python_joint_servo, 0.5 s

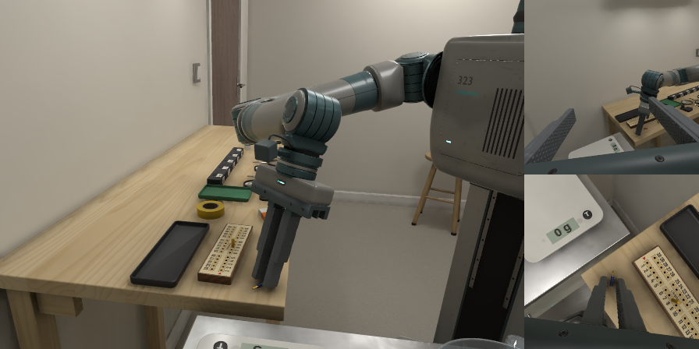R joints 74 17 -76 106 -120 97 -111, 613 11 18, 30 7 -95, 23 -97 0, 17. L joints -6 66 29 128 -57 43 -35, 505 320 295, 58 -81 -7, -82 -58 -1, 128. Torso joints 671. Camera 836 433 348, -42 -85 -32, -90 44 3
right.servo_j([1.288, 0.300, -1.321, 1.849, -2.091, 1.688, -1.932])
right.gripper.move(0.017)
left.servo_j([-0.104, 1.156, 0.499, 2.230, -0.995, 0.754, -0.603])
left.gripper.move(0.128)
torso.move(0.671)

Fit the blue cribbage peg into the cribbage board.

right.servo_j([1.285, 0.299, -1.324, 1.847, -2.095, 1.685, -1.932])
right.gripper.move(0.000)
